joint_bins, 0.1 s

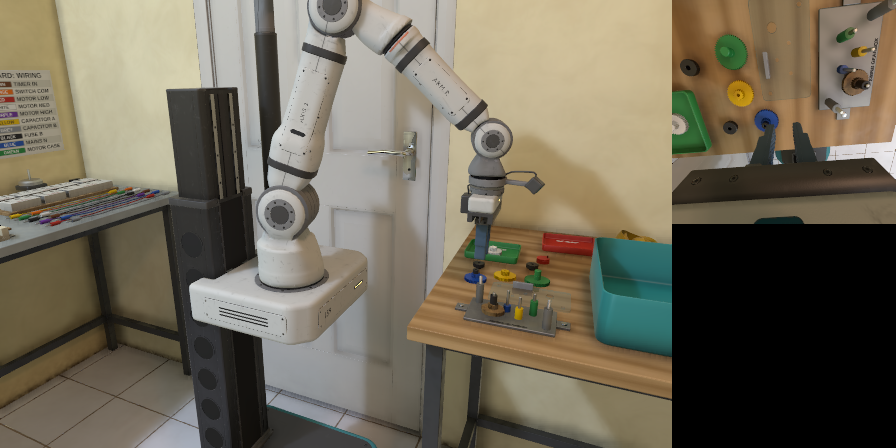R joints -14 11 124 1 45 13, 448 102 901, -1 1 -100, 1 -100 -1, 22. Torso joints 405. Base. Camera 593 -821 1236, -44 85 -29, 89 45 -2

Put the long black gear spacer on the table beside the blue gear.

138 130 125 128 129 118 52 128 128 128 128
